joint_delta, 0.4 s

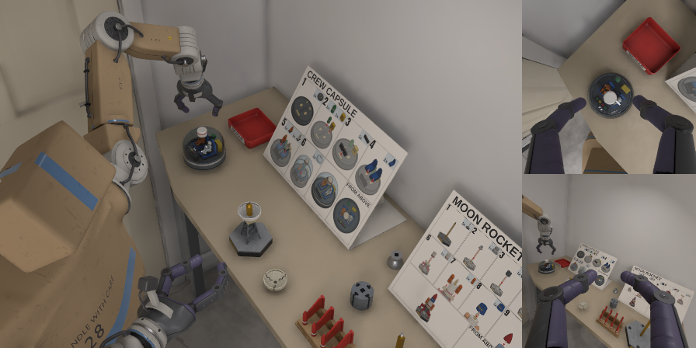R joints 78 26 -32 142 -62 -18 -159, 298 30 482, 28 96 -7, 94 -26 20, 32, tips 0 -25 146, 0 24 147. L joints 37 132 -78 98 -49 9 -106, 29 761 177, -5 33 -94, 100 7 -3, 64, tips 0 41 146, 0 -40 146. Torso joints 518. Base. Camera 562 -607 1362, -18 69 -70, 97 24 -2

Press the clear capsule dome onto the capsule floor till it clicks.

R501499499499500500500501t500500500i500501500 L457556572485460577483505t500502500i500497500 B500500500
